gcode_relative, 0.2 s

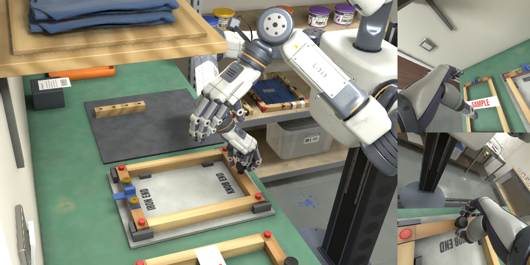R 405 -1 74, 0 0 -100, -80 59 0, 39, tips 15 20 124, 24 73 125, 6 73 125, -10 41 63, -22 40 57. L 611 254 412, 0 0 -100, -97 -24 0, 96, tips 15 12 123, 21 -106 124, 4 -106 125, -13 -107 122, -28 -104 102. Base. Camera 946 982 924, -31 -77 -56, -94 35 5

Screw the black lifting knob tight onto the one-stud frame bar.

T1 G91 G1 X0.0 Y0.0 Z0.0 A0.0 B0.0 C0.0 S37.9
T1 M100 (ring) 0.0 0.2 1.2
